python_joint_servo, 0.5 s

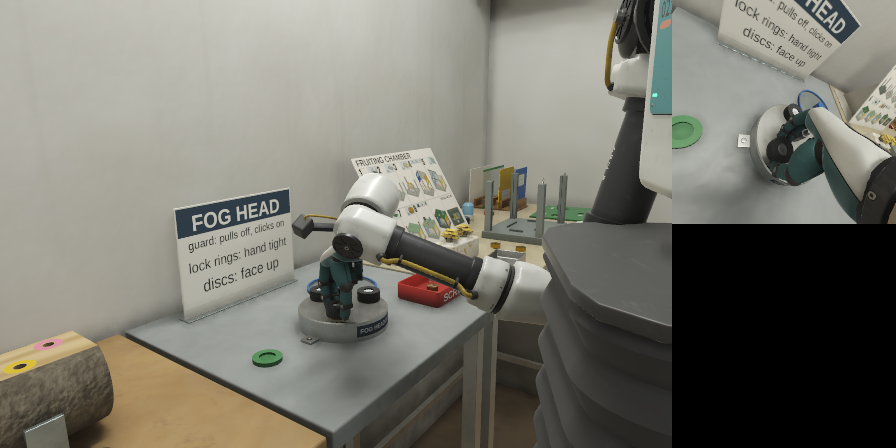R joints 7 -2 104 -31 -86 48, 440 -304 914, 1 -1 -100, 60 -80 1, 35, tips 15 21 124, 24 71 125, 6 71 125, -10 41 57, -22 42 51. Torso joints 434. Camera 228 472 1234, 26 -94 -21, -97 -26 -3
arm.servo_j([0.125, -0.031, 1.810, -0.539, -1.504, 0.839])
arm.gripper.move(0.035)
arm.move_thumb(0.015, 0.021, 0.124)
arm.move_index(0.024, 0.071, 0.125)
arm.move_middle(0.006, 0.071, 0.125)
arm.move_ring(-0.010, 0.041, 0.057)
arm.move_little(-0.022, 0.042, 0.051)
torso.move(0.434)

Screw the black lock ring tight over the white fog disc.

arm.servo_j([0.046, 0.113, 1.939, -0.183, -1.403, 0.472])
arm.gripper.move(0.047)
arm.move_thumb(0.015, 0.015, 0.124)
arm.move_index(0.024, 0.076, 0.125)
arm.move_middle(0.006, 0.076, 0.125)
arm.move_ring(-0.010, 0.040, 0.059)
arm.move_little(-0.021, 0.041, 0.053)
